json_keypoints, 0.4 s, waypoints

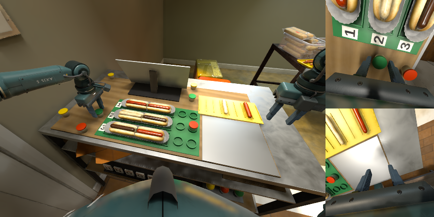R 400 -401 148, -1 0 -100, -38 -92 0, 48. L 539 310 45, 0 0 -100, -98 22 0, 48. Base. Head 0 44. Camera 111 0 474, 72 0 -70, 0 -100 0
{"right": {"points": [400.6, -401.2, 268.0, 412.8, -370.1, 147.9, 386.8, -432.5, 148.1]}, "left": {"points": [539.0, 310.2, 164.8, 505.9, 317.3, 44.7, 572.6, 302.5, 44.9]}, "base": [0.0, 0.0, 0.000], "head": [0.000, 0.769]}

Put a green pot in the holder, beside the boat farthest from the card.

{"right": {"points": [400.6, -401.4, 267.9, 412.8, -370.2, 147.8, 386.8, -432.6, 148.0]}, "left": {"points": [539.0, 309.6, 160.3, 508.3, 316.2, 40.2, 570.4, 302.4, 40.4]}, "base": [0.0, 0.1, 0.000], "head": [-0.002, 0.769]}
